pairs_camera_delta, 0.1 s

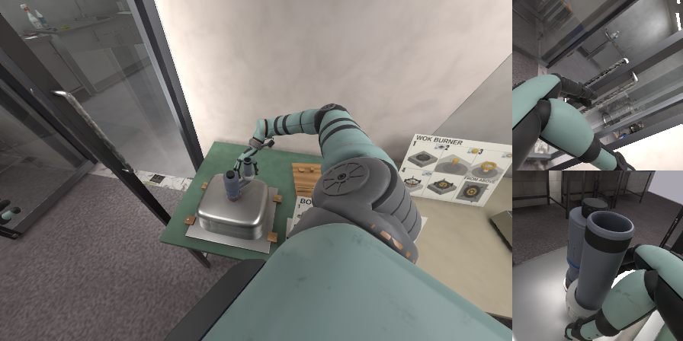R -35 16 719, 12 95 29, -97 17 -15, 61, tips 13 2 105, 18 76 106, 4 76 106. L -453 66 306, 32 -78 54, 91 8 -41, 81, tips 13 10 103, 18 -89 104, 3 -89 105. Base. Head -46 49. Camera 783, 1 -65 -76

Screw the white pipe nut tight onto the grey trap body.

R: position x=+0 y=+0 z=+0 grip=-1 thumb thumb_x=+0 thumb_y=+1 thumb_z=+0 index index_x=+0 index_y=-1 index_z=+0 middle middle_x=+0 middle_y=-2 middle_z=+0 | L: position x=+0 y=+0 z=+0 rotation rx=+0.0 ry=+0.0 rz=-0.1 | base forward=+0 left=+0 turn_left=+0.0 | head pan=+0.1 tilt=+0.0
